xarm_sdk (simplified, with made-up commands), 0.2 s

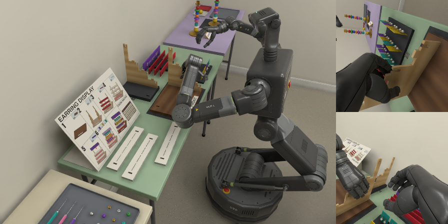R 460 -165 241, 25 60 -76, 71 42 56, 29, tips 15 25 124, 21 69 126, 4 69 126, -12 70 122, -27 72 109. L 498 9 106, 60 1 -80, 5 100 6, 24, tips 15 -28 124, 21 -66 125, 4 -66 125, -13 -66 121, -28 -69 110. Base. Camera -24 1233 977, 34 -67 -66, -89 -46 0
right.set_servo_cartesian([460.2, -165.0, 241.3, 143.5, -18.4, 133.9])
right.set_gripper_position(259)
right.move_thumb(14.9, 24.9, 124.3)
right.move_index(21.0, 69.4, 125.6)
right.move_middle(4.1, 69.1, 125.7)
right.move_ring(-12.4, 69.5, 121.7)
right.move_little(-27.3, 72.4, 109.3)
left.set_servo_cartesian([497.6, 9.5, 105.9, 176.0, 36.5, 174.5])
left.set_gripper_position(209)
left.move_thumb(14.8, -27.5, 124.2)
left.move_index(21.1, -66.1, 125.4)
left.move_middle(4.4, -66.0, 125.2)
left.move_ring(-12.5, -66.1, 121.3)
left.move_little(-27.7, -68.8, 109.6)
base.move(0.0, 0.0, 0.0)

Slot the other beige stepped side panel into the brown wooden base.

right.set_servo_cartesian([460.3, -164.9, 241.2, 143.5, -18.4, 133.9])
right.set_gripper_position(262)
right.move_thumb(15.1, 24.6, 124.3)
right.move_index(21.0, 69.9, 125.5)
right.move_middle(4.1, 69.0, 125.7)
right.move_ring(-12.5, 69.5, 121.8)
right.move_little(-27.2, 72.2, 109.3)
left.set_servo_cartesian([492.2, 8.7, 113.2, 176.1, 36.3, 174.6])
left.move_thumb(14.8, -27.2, 124.2)
left.move_index(21.1, -66.5, 125.4)
left.move_middle(4.5, -66.1, 125.2)
left.move_ring(-12.5, -65.7, 121.4)
left.move_little(-27.8, -69.3, 109.6)
